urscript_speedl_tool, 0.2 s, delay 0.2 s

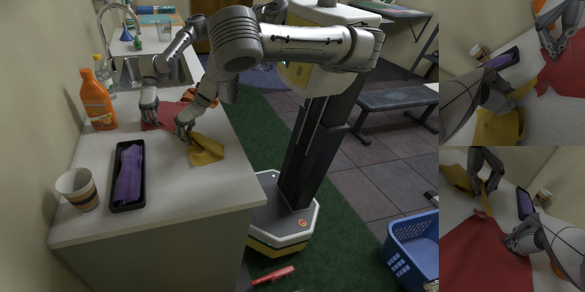R -263 574 804, 2 100 -4, -7 -4 -100, 0, tips 20 58 131, 31 64 138, 6 51 134, -11 51 132. L -114 564 695, -2 100 -1, 82 2 57, 0, tips 18 -48 133, 28 -63 138, 8 -59 137, -12 -52 132. Base. Camera 1505, 2 66 75, 100 -3 0

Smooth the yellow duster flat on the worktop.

speedl(in_tool([0.000, 0.000, 0.000, 0.00, 0.00, 0.00]), a=5) # right
rq_move(255) # right
set_thumb([0.000, 0.000, 0.000]) # right
set_index([0.000, 0.000, 0.000]) # right
set_middle([0.000, 0.000, 0.000]) # right
set_ring([0.000, 0.000, 0.000]) # right
speedl(in_tool([-0.018, 0.004, -0.002, 0.00, 0.00, 0.00]), a=5) # left
rq_move(255) # left
set_thumb([0.000, 0.000, 0.000]) # left
set_index([0.000, 0.000, 0.000]) # left
set_middle([0.000, 0.000, 0.000]) # left
set_ring([0.000, 0.000, 0.000]) # left
set_base([0.000, 0.000, 0.00])
